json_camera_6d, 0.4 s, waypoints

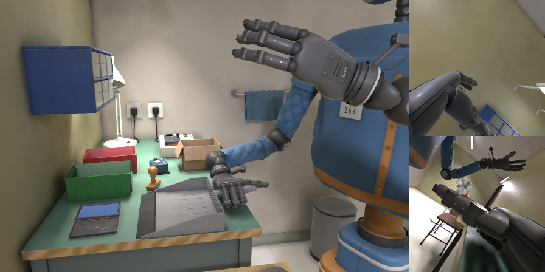R 98 220 798, 18 91 -37, 10 -39 -92, 0, tips 122 29 45, 25 45 81, 6 43 82, -13 38 78. L 108 -146 473, -62 -29 73, 70 23 68, 96, tips 17 13 122, 29 -106 124, 6 -107 125, -18 -107 121. Camera 394, 0 -97 -23
{"right": {"position": [0.098, 0.220, 0.798], "rotation": [0.979, -0.126, 0.159, 0.098, -0.390, -0.916], "gripper": 0.000, "thumb": [0.122, 0.029, 0.045], "index": [0.025, 0.045, 0.081], "middle": [0.006, 0.043, 0.082], "ring": [-0.013, 0.038, 0.078]}, "left": {"position": [0.108, -0.146, 0.473], "rotation": [0.364, -0.929, -0.062, 0.698, 0.228, 0.679], "gripper": 0.096, "thumb": [0.017, 0.013, 0.122], "index": [0.029, -0.106, 0.124], "middle": [0.006, -0.107, 0.125], "ring": [-0.018, -0.107, 0.121]}}

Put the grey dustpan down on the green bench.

{"right": {"position": [0.098, 0.221, 0.798], "rotation": [0.979, -0.126, 0.159, 0.098, -0.390, -0.915], "gripper": 0.008, "thumb": [0.123, 0.028, 0.045], "index": [0.025, 0.056, 0.095], "middle": [0.006, 0.053, 0.097], "ring": [-0.013, 0.047, 0.094]}, "left": {"position": [0.108, -0.146, 0.473], "rotation": [0.365, -0.929, -0.061, 0.698, 0.229, 0.678], "gripper": 0.096, "thumb": [0.017, 0.013, 0.122], "index": [0.029, -0.106, 0.124], "middle": [0.006, -0.107, 0.125], "ring": [-0.018, -0.107, 0.121]}}
